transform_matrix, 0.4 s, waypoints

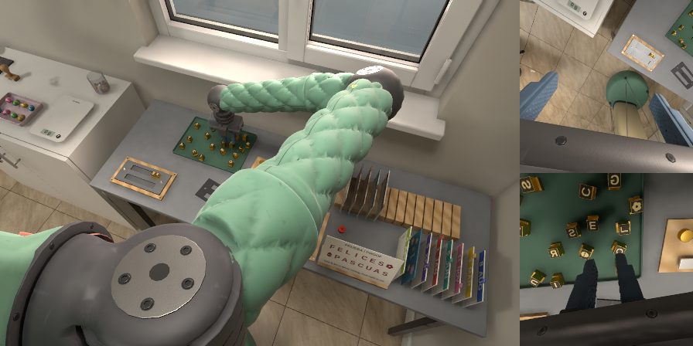R 745 -136 856, 0 0 -100, -20 -98 0, 23. L 678 424 1416, 0 0 -100, 0 -100 0, 110. Base. Camera 46 -337 1783, 51 7 -85, 7 -100 -4
right matrix: 0.980 -0.199 -0.002 0.745 -0.199 -0.980 0.001 -0.136 -0.002 -0.001 -1.000 0.856; gripper: 0.023
left matrix: 1.000 0.000 -0.002 0.678 0.000 -1.000 -0.001 0.424 -0.002 0.001 -1.000 1.416; gripper: 0.110
base: 0.000 0.000 0.000

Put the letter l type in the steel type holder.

right matrix: 0.953 -0.304 -0.001 0.759 -0.304 -0.953 0.000 -0.172 -0.001 0.000 -1.000 0.833
left matrix: 1.000 0.000 -0.001 0.678 0.000 -1.000 0.000 0.425 -0.001 0.000 -1.000 1.415
